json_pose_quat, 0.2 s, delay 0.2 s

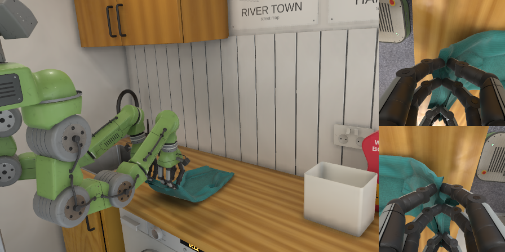R 520 -86 1022, 9 14 -99, -99 -7 -10, 1, tips 18 -13 146, 18 4 148, -18 4 147, -18 -5 147. L 512 36 1023, 8 -14 -99, 99 9 7, 0, tips 18 14 145, 18 -2 145, -18 -7 147, -18 7 147. Base. Camera -259 -978 1567, 68 68 -27, 69 -72 -8
{"right": {"position": [0.520, -0.086, 1.022], "rotation": [0.081, -0.732, 0.677, 0.016], "gripper": 0.001, "thumb": [0.018, -0.013, 0.146], "index": [0.018, 0.004, 0.148], "middle": [-0.018, 0.004, 0.147], "ring": [-0.018, -0.005, 0.147]}, "left": {"position": [0.512, 0.036, 1.023], "rotation": [0.079, 0.674, 0.734, -0.024], "gripper": 0.000, "thumb": [0.018, 0.014, 0.145], "index": [0.018, -0.002, 0.145], "middle": [-0.018, -0.007, 0.147], "ring": [-0.018, 0.007, 0.147]}, "base": [0.000, 0.000, 0.000]}

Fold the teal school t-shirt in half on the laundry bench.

{"right": {"position": [0.495, -0.088, 1.022], "rotation": [0.073, -0.734, 0.675, 0.025], "gripper": 0.000, "thumb": [0.018, 0.012, 0.133], "index": [0.018, -0.033, 0.121], "middle": [-0.018, -0.031, 0.122], "ring": [-0.018, 0.030, 0.123]}, "left": {"position": [0.486, 0.034, 1.022], "rotation": [0.069, 0.676, 0.733, -0.029], "thumb": [0.018, -0.008, 0.134], "index": [0.018, 0.029, 0.124], "middle": [-0.018, 0.030, 0.123], "ring": [-0.018, -0.029, 0.123]}}
